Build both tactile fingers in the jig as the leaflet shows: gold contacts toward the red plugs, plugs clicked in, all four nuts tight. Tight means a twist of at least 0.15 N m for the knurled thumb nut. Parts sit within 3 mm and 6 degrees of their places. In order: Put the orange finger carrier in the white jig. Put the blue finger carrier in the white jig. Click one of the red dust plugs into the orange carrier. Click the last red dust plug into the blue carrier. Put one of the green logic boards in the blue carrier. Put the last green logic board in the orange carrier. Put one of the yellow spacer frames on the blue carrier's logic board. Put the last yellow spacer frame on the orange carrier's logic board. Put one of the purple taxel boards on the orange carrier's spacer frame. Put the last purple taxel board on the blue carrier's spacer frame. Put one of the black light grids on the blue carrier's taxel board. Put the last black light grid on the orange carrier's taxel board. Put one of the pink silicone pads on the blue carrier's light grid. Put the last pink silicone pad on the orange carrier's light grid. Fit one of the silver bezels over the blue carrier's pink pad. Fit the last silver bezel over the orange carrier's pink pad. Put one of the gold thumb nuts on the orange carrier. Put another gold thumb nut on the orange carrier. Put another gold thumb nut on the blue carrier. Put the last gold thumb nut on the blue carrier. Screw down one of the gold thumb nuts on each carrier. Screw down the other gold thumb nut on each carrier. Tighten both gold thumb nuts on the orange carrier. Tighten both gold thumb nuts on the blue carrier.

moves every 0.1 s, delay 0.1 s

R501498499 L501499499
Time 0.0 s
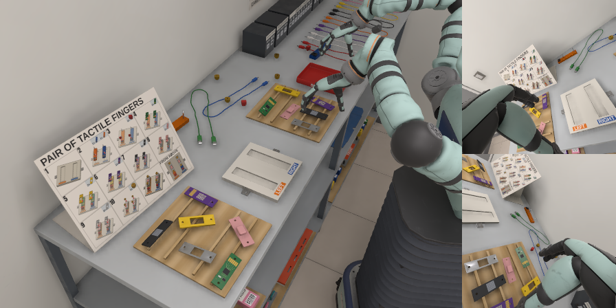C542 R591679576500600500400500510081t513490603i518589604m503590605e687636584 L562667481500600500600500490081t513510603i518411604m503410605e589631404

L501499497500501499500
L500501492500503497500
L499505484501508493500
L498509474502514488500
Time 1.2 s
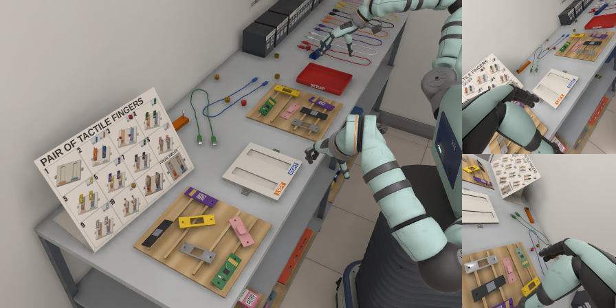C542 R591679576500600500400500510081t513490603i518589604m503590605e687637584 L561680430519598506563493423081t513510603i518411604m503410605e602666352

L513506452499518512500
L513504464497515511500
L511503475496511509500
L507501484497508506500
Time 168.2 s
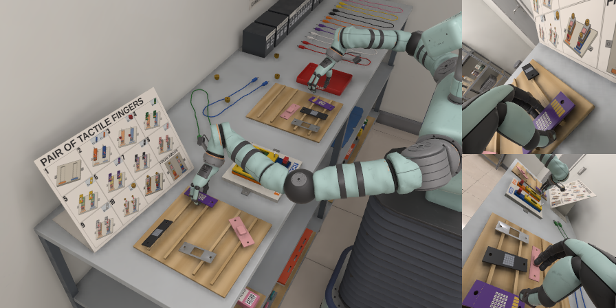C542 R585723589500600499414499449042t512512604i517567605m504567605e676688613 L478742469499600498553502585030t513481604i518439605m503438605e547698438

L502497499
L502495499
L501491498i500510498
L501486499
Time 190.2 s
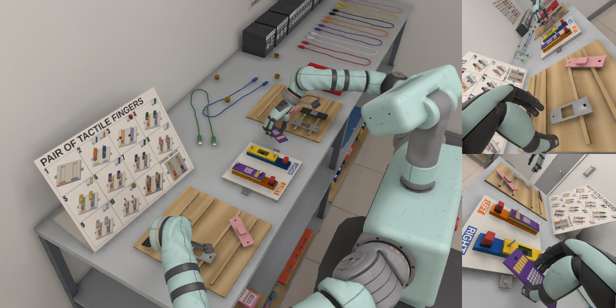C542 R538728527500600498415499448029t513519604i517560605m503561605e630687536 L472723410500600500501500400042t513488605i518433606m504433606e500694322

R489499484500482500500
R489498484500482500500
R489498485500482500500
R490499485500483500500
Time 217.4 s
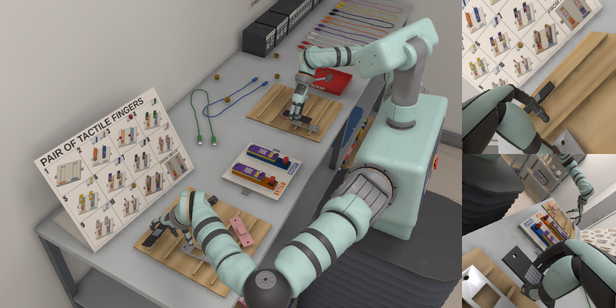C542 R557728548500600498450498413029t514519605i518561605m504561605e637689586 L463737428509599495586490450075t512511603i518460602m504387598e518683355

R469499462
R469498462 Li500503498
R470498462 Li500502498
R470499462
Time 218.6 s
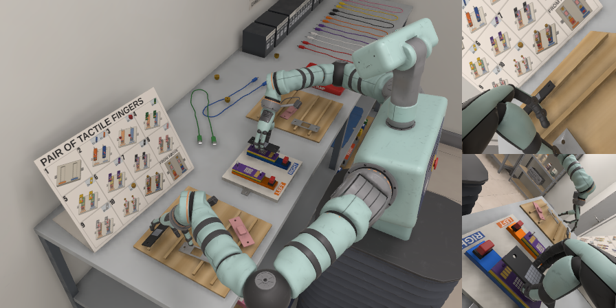C542 R528729516498600497450497413029t513519604i518561605m504561605e599699577 L463737427509599495586490450071t512511603i516469595m504387598e518683355

R501499500 L501498500i499501498
hold
R501499501 Li499501498
Li499501498
Li499501498
Li499501498
Li500501498
Li500501498
R501500501 L504501501i500501498
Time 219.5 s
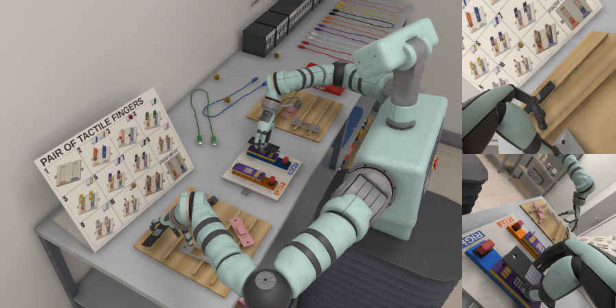C542 R528729516498600497450497413029t513519604i518561605m504561605e599699577 L463737427509599495586490450070t512511603i514471590m504387598e518683355

R501502501 L508506501501500501500i500501498
R502503500 L508508501i500501498
R502503500 L505507500500500501500i500501498
L502504500i500501498
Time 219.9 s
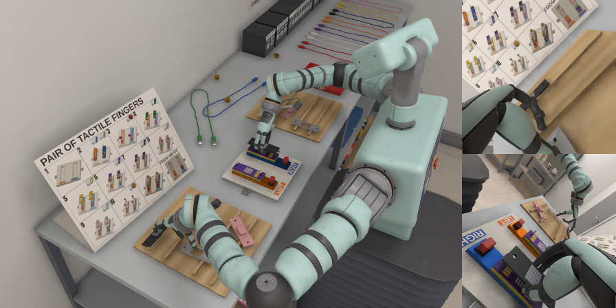C542 R529731516498600497450497413029t513519604i518561605m504561605e599700577 L465741428508600496586491450069t512511603i514472587m504387598e519684354

R501500501 L501502500i500501498
R502500501 Li500501498
R502499499 L503499499i501501497
R501499498 L504499498
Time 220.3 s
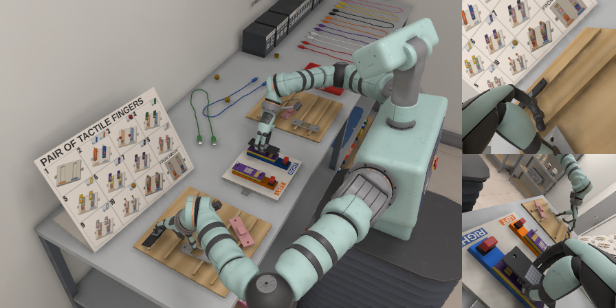C542 R529732516498600497450496413029t513519604i518561605m504561605e599701577 L465742428507600496586492450069t512511603i515474585m503386597e519685354

R500499499 L504498498i501501498m500502502
R500499500 L504498498i501501498m500504503
R500498501 L504498498m500506504
R501499501 L504497498i500500498
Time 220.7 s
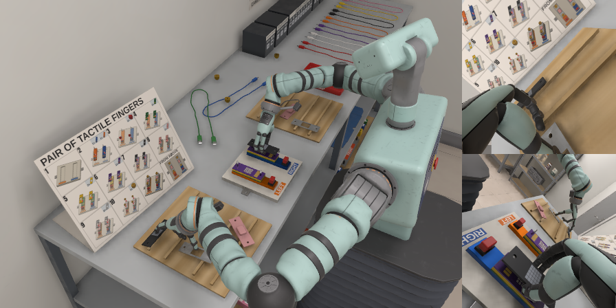C542 R528732516498600497450496413029t513519604i518561605m504561605e599701577 L466741427507600496586492450069t512511603i516475582m504384597e520683353

L505497498i500500498
R502500500 L505498498i500500498
Li500500498
L502500499i500500498
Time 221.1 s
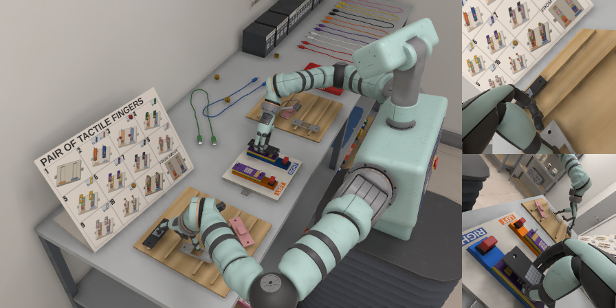C542 R529732516498600497450496413029t513519604i518561605m504561605e599701577 L468741426507600496586492450068t512511603i516475580m503386598e521682352

Li500500498m500504502
R501498500 Li500500498m500503502
Li500500498
Li500500498m500503502
Li500500498
Li500500498
R501500500 L502499500i500500498m500503502
R501502500 L503499499i500500498
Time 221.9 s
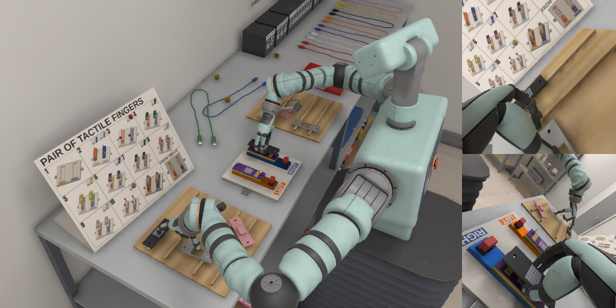C542 R528732516498600497450496413029t513519604i518561605m504561605e599701577 L468741426507600496586492450068t512511603i516475575m503386598e521682352

R501503500 L503500499i500500498
R501503500 L503500499i500500498m500503502
R501502500t502514497i499490498m500495499 L503499499i500500498
L503499498i500500498
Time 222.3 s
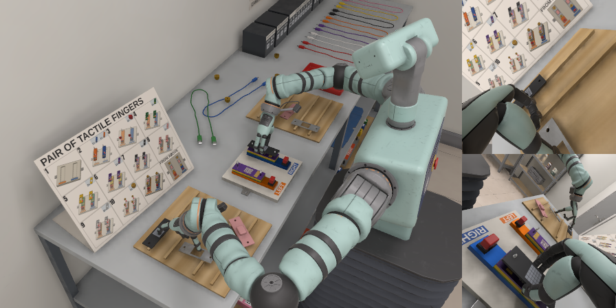C542 R528734516498600497450496413029t513519604i518561605m504561605e600702577 L468741426507600496586492450069t512511603i516475572m503384597e521681352

R501500500 Li500500498m501505503
Li500499498m501506503
L502499500i500499498m500506504
R502500500 Li500499498m500507504
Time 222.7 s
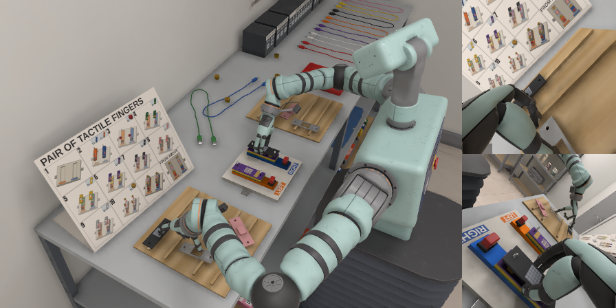C542 R528734516498600497450496413029t514519604i517560605m503561605e600702577 L469741425507600496586492450069t512511603i516474570m504386597e522681351

Li500499498m500507505
R501500499 Li500500498m500507504
Li500500498m499507504
R501499500 Li500499498m499505503
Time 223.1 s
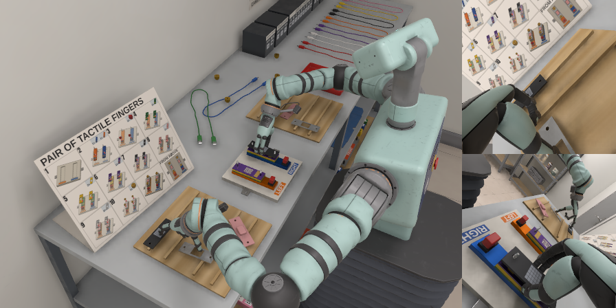C542 R528735516498600497450496413029t514519604i517560605m503561605e600703577 L469741426507600496586492450068t512511603i516473567m504387599e522681351

R501499501 Lm499504502
Li500499498m500503501
Li500499498m500502501
hold
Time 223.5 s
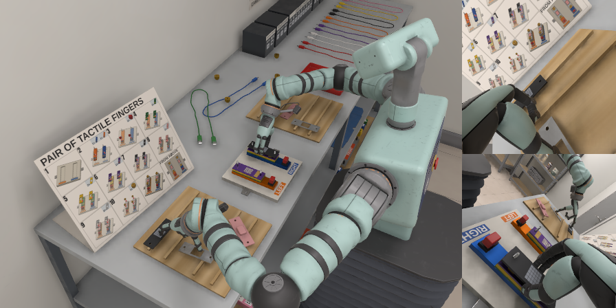C542 R528735516498600497450496413029t514519604i517560605m503561605e600703577 L469741426507600496586492450069t512511603i516472564m503387598e522681351

Li501499498m501502501
R501500500 L502500499i501499498
R500503500499500499500 L502500499499501499500m501502502
R500504500 L503500499i500499498
R501502500 L503499499m500503503
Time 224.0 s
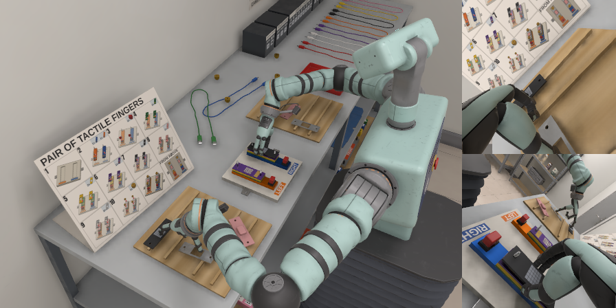C542 R528736516499600496450496413029t514519604i517560605m503561605e600704576 L469741425507600495586492449071t512511603i517471562m504385597e522680351

R501501500 Lm500504504
Lm500506504
L501498500
L501496500m500503502
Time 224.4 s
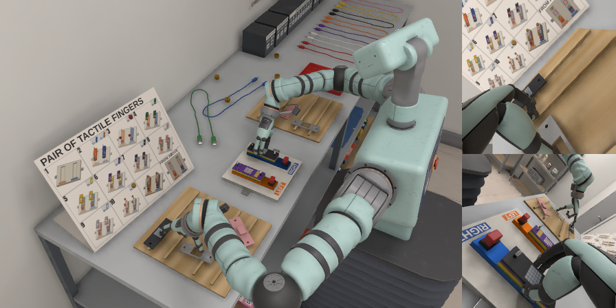C542 R528737516499600496450496413029t514519604i517560605m503561605e600704576 L470741425507600495586492449070t512511603i517470561m503386598e522680351

L501495499m500501500
L501494500m500498498
L501492500m500499498
L501490500
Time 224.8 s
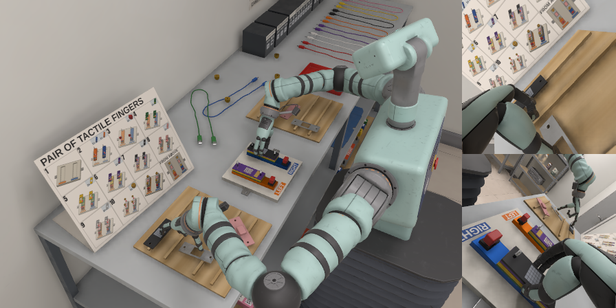C542 R528737516499600496450496413029t514519604i517560605m503561605e600704576 L470739425508600495585491449070t512511603i517470561m503386598e522678351

L502492500
hold
Rt500515497 L501498500
hold
L501498500
Rt500508498i500495499m500498499 L497497502t500488502i501493527m500529508
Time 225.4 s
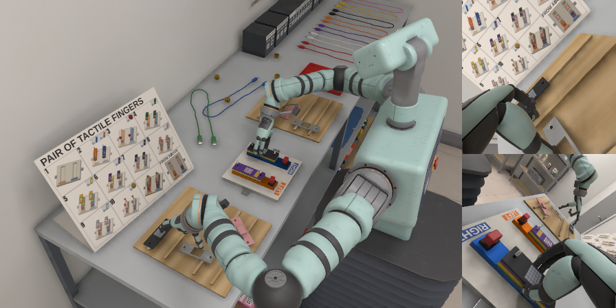C542 R528737516499600496450496413029t513519605i517560605m503561605e600704576 L470737425508600495585491449070t512511603i517470561m503387597e522677351

Rt501500500i500499500m500499500 L489494506501500502500t500483502i501464544m500535508e495514504
Rt501499500i500501500m500501500 L477493511502500504500t500483501i502461539m500531505
Rt500499500i500502500m500502500 L465495516503500505500t500488500i501467519
Rt500498500i500503500m500503500 L464497518504500506500t500496500m500510500
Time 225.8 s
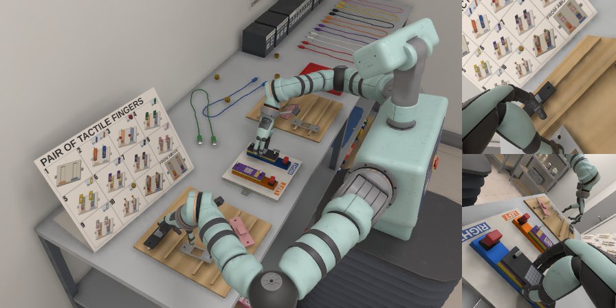C542 R528737516499600496450496413032t514517605i517561605m503561606e600704576 L462735429505600497586495449053t512495605i519439604m503420605e518685356

Rt500497500i500503500m500503500 L471498515503500505500t500495500m500511500
R501494500t500495500i500504500m500504500 L482497509502500504500i500502500m500501500
R502486500500501500500 Lt500498500i499500500m500501500
R504481504500506500500t499498500 Lm500501500
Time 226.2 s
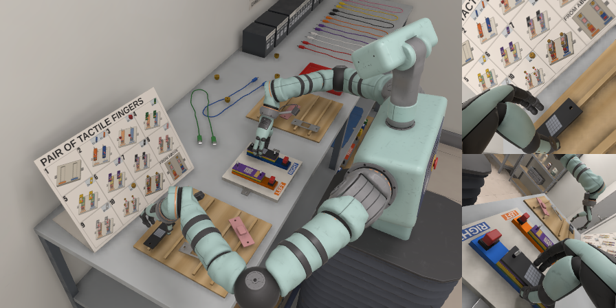C542 R528735516499600496450496413039t513513605i517565605m503565606e599702577 L450735434499600501586501449047t513490605i518433605m503428605e514690361

R507479510500512500500 L502498500t500495500i500503500m500504500
R509484517500515500500 Lt500499500i500499500m500502500
R511491523500517500500 Lt500498500i500501500
R512496526500517500500 Lt500502500i500498500m500502500
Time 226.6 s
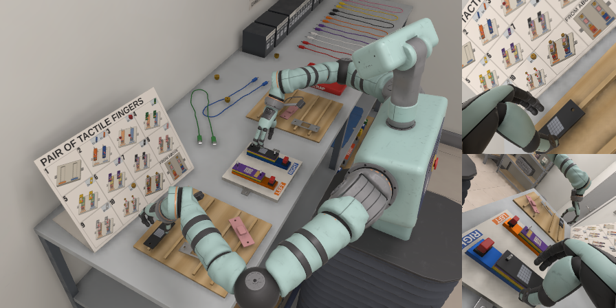C542 R531728521498600497435497424042t513512605i518566605m503567606e607697581 L451735434499600501586502449043t513487605i518434605m504430605e514691361

R513499526500517500500
R513499526500517500500e528497507 L501498500
R513499526500517500500
R513499526500518500500
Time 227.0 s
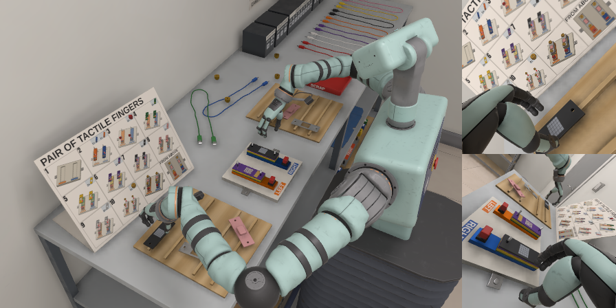C542 R536728533497600497417496444042t513512605i518566605m503567606e620694585 L451735434499600501586502449044t512489605i517433605m504432605e514690361

R513499526500518500500
R513499526501517500500
R513499526501517500500
R513499526500517500500
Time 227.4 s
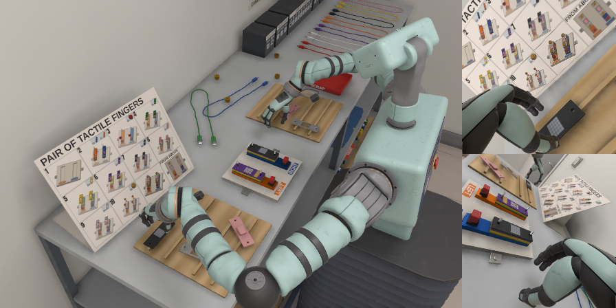C542 R542728545497600498405496468042t513512605i518566605m503567606e632689587 L451735434499600501586502449044t512489605i517433605m504432605e514691361

R512499526500517500500
R512498525500517500500
R513498525500517500500
R513499526501518499500
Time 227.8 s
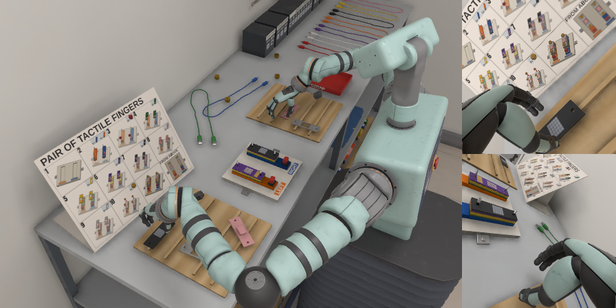C542 R547728556496600499400496494042t513512605i518566605m503567606e641683587 L451735434499600501586502449044t512489605i517433605m504432605e514691361

R513499526501518499500
R513499526501517500500
R513499526500517500500
R513499526500518500500
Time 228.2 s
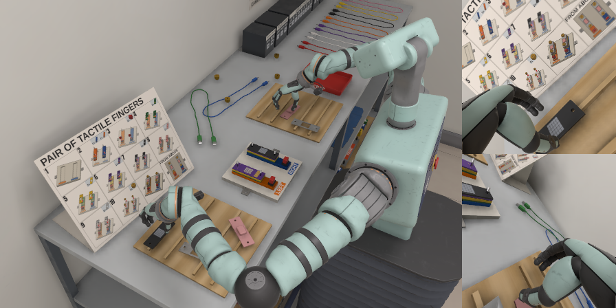C542 R552728568497600500402497521042t513512605i518566605m503567606e648678585 L451735434499600501586502449044t512489605i517433605m504432605e514691361

R512501525501518500500
R511505524501517500500
R510510521500516500500
R508513515500514500500
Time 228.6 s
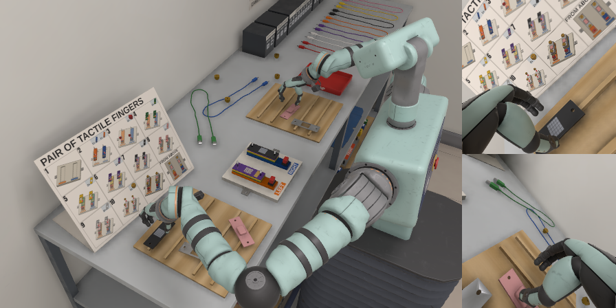C542 R557730579497600501411497546042t513512605i518566605m503567606e652675584 L451735434499600501586502449044t512489605i517433605m504432605e514691361

R505512508501511500500
R502508502501507500500
R501503500
hold
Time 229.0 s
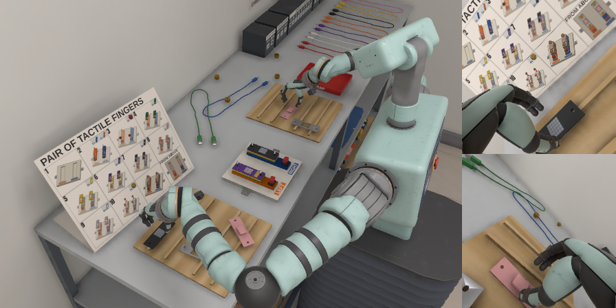C542 R559735582497600502419496558042t513512605i518566605m503567606e651678585 L451735434499600501586502449044t512489605i517433605m504432605e514691361

hold
hold
hold
R501499499
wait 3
R502505499t500502500i500498500m500498500 L501505499
R502511499t500506499i500497499m500498499 L502511499
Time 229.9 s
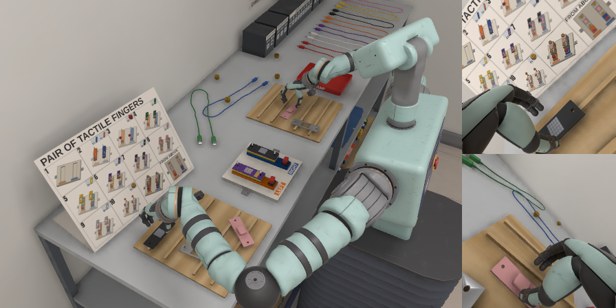C542 R559736582497600502419496558042t513512605i518566605m503567606e651679585 L451735434498600501586502449044t512489605i517433605m504432605e514691361

R502512500500499500500t500503500i500498500m500497500 L503512499
R502511500t500503500i500498500m500499500 L503511499
R501508500t501507499i500495500m500497500 L502508499
R501505500t500501500i500499500m500499500 L501505499
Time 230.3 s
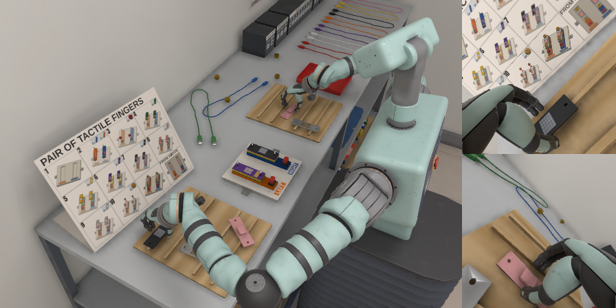C542 R559741582497600502418497557035t513516604i517563605m503564605e651682585 L451741434499600501586502449044t512489605i517433605m504432605e515694361

Rt500506499i500496499m500497499
Rt499498500i500501500m500499500
hold
Rt500497501
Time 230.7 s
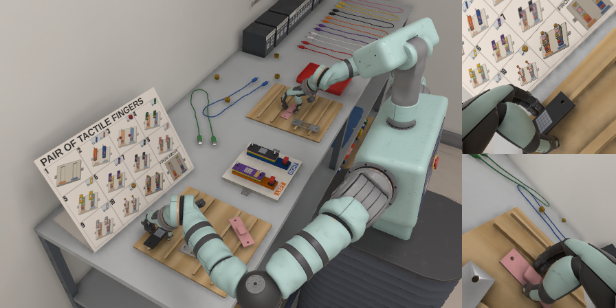C542 R559742582497600502418497557029t513520604i517561605m503562605e651683584 L451742434499600501586502449044t512489605i517433605m504432605e515694361

Rt500501500i500498500m500498500 Lt500497500i500503500m500503500
Rt500504500i500492500m500495500 Lt500491500i500508500m500508500
R501499500500501499500t500505500i500493500 L501498500t500488500i500512500m500512500
Ri500496500m500495500 Lt500491500i500508500m500509500
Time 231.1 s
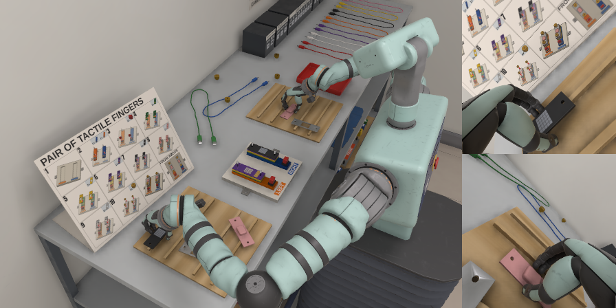C542 R559742582498600502418497558024t513521604i517556605m503558605e651683585 L451742434499600501586502449032t512483605i517439606m504439605e515694361

Rt500503500i500496500m500495500 Lt501496499i500502499m500500499
R501499499t500504500i500501500m500499500 Lt501490497i500504498m500500498
Lt501484496i500508498m500502498
R501500499t500504499i500497499m500498499 Lt501486497m500504499
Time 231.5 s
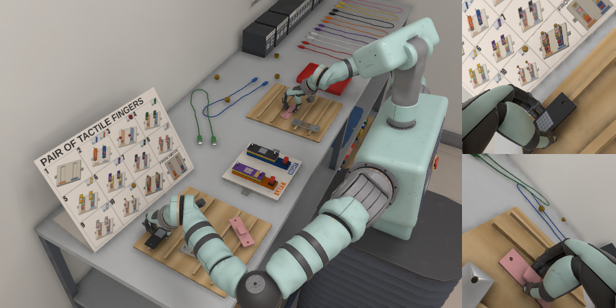C542 R559742582498600502419497558021t512523605i517556605m503557606e651683585 L451742434499600501586502449030t513481604i518439605m504438605e515694361

Rt501509497i500493498m500495498 L501498500t501486497i500510498m500506499
R501498500t502514496i500490498m500493498 L501497500t501487497i499511498
R501496500i500490497 L501495500
R501492499t501513496 L501491499
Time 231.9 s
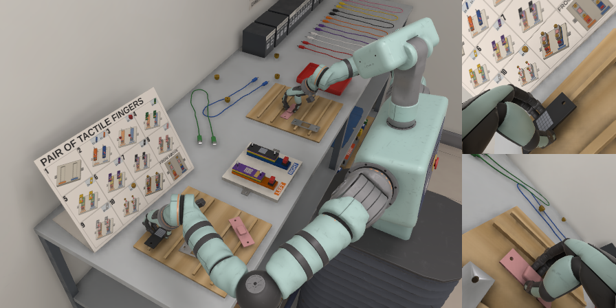C542 R559742582498600502419497558017t513525604i518553605m503554605e651683585 L451741434499600501586502449029t513481604i517440605m503439605e515694361

R501487499t501513496i499490497 L501487499
R501481500t501513496 L501481500
R500479500 L501479500
R501486500 L501486499
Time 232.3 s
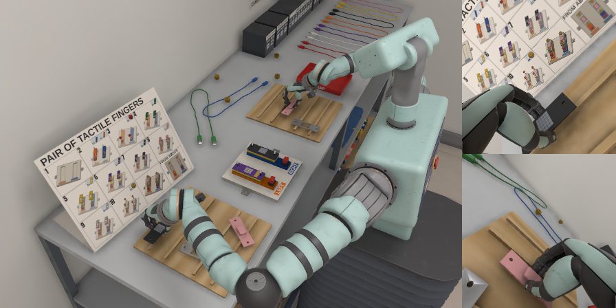C542 R559735582498600502419497558014t512526604i517552605m503553605e651678585 L451735434498600501586502449029t513481604i517440605m503439605e514690360

R501494499 L501494499
hold
hold
L503492501500504500500
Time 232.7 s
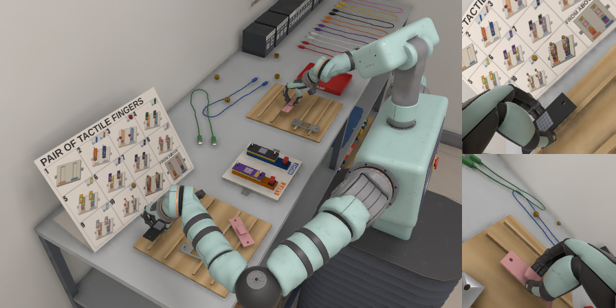C542 R559734582498600502419497558014t512526604i517552605m503553605e651677585 L451733434499600501586502449029t513481604i517440605m503439605e514689360

L506485504500508500500
L514485512500513500500
L522489520500516500500
L527494524500518499500
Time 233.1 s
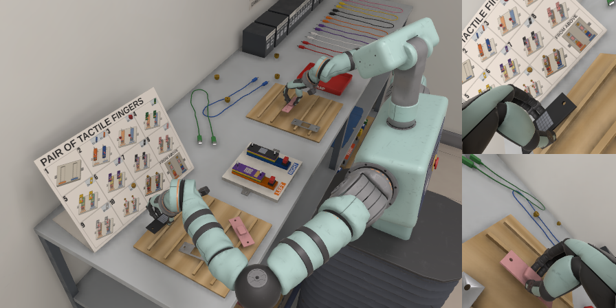C542 R559734582498600502419497558014t512526604i517552605m503553605e651677585 L457728439499600501575502434029t513481604i517440605m503439605e514687360

L528497525500519499500
L528499525501519499500
L529499526501519499500
L529499526500518500500
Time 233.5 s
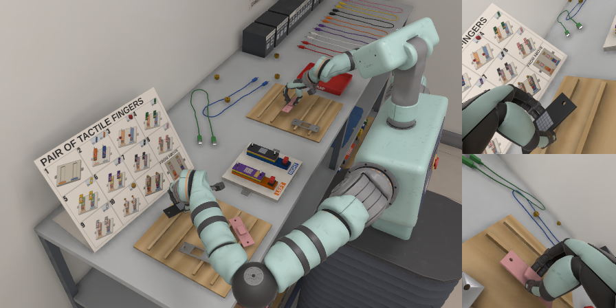C542 R559734582498600502419497558014t512526604i517552605m503553605e651677585 L469728450500600502553501415029t513481604i517440605m503439605e512690363

L529499525500518500500
L528498525501519499500
L528499525501519499500
Rt503513496m500496499 L528499525500519499500e490513521
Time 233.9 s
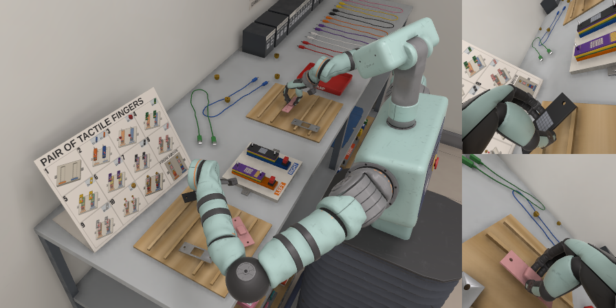C542 R559734582498600502419497558014t512526604i517552605m503553605e651677585 L482728462501600502527501404029t513481604i517440605m503439605e509694369

L528498525500518499500e490514523
L528498526500518499500
R501498500 L528498525500519499500
L528499525500519499500
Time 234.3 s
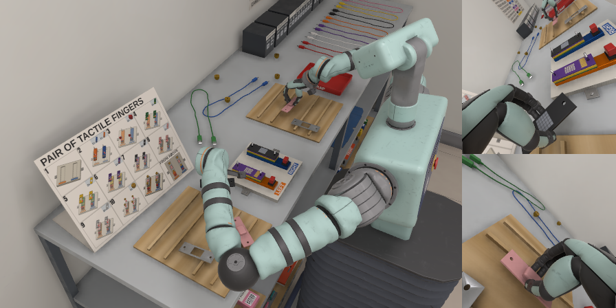C542 R559734582498600502419497558013t513526604i517552605m503553605e651677585 L494728473502600500499500400029t513481604i517440605m503439605e504698379

L528499525501518500500
L528498525501518500500
L528498525500518499500
L528499525500518499500
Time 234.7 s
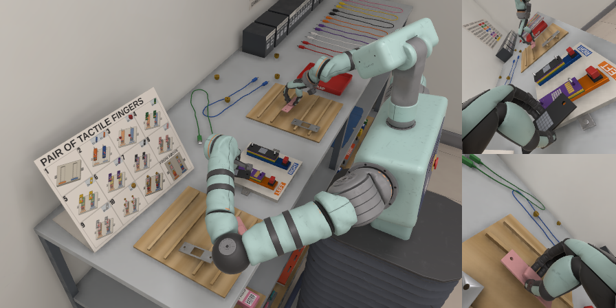C542 R559734582498600502419497558013t513526604i517552605m503553605e651677585 L506728485502600500471501404029t513481604i517440605m503439605e501701392

L526499523500517500500
L520501517500514500500
L514503511500510499500
L508502505
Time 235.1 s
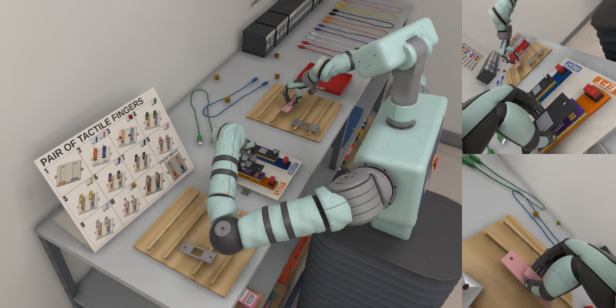C542 R559734582498600502419497558013t513526604i517552605m503553605e651677585 L515730493503600499451500413029t513481604i517440605m503439605e500703404

Rt501512496i500491497 L503499500501501500500
hold
hold
L500499499500500500500
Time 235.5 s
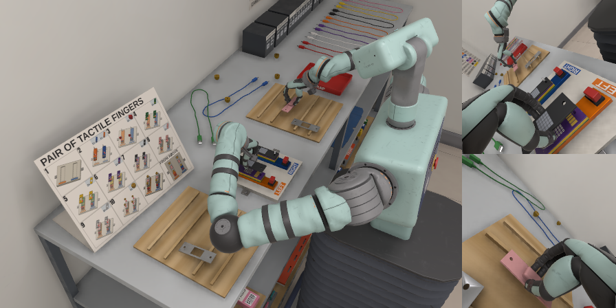C542 R559734582498600502419497558013t513526604i518552605m503553605e651677585 L516730493503600499450501413029t513481604i517440605m503439605e500703404

hold
L500500498t500486497i500510497m500504499
L500502497501500500500
L500503497501501499500
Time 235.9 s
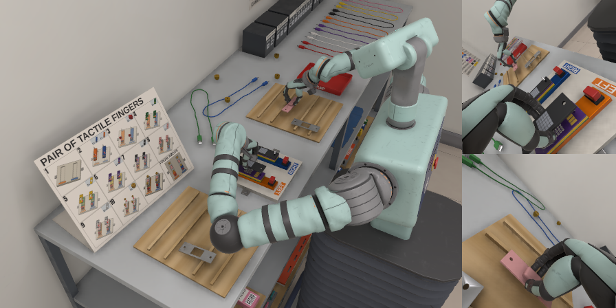C542 R559734582498600502419497558013t513526604i518552605m503553605e651677585 L516731493503600500450501413029t512482604i517440605m503439605e500704404

L500502498
L501501499500500500500
L502500500
hold
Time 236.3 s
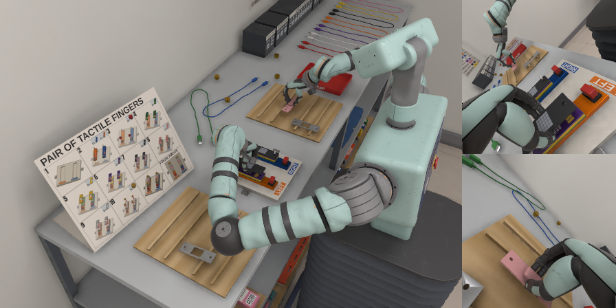C542 R559734582498600502419497558013t513526604i518552605m503553605e651677585 L516732493504600500450502414029t512482604i517440605m503439605e500705403

L501499498
hold
L499499498
hold
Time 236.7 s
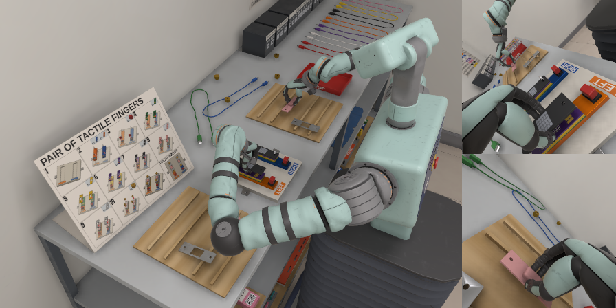C542 R559734582498600502419497558013t513526604i518552605m503553605e651677585 L516732493504600500450502414029t511482604i517440605m503439605e500705403

L499499500
L500499500
L501499499
hold
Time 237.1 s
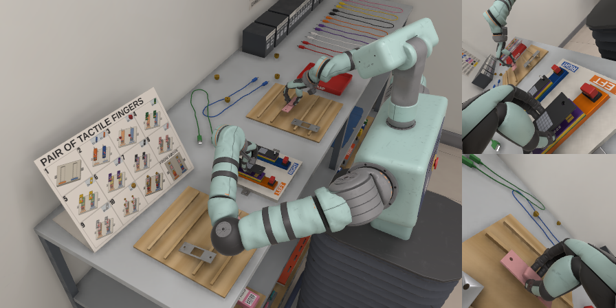C542 R559734582498600502419497558013t513526604i518552605m503553605e651677585 L515732493504600500450502414029t511482604i517440605m503439605e500705403

L501499499
hold
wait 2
Lt503486497i500509498
L501499498
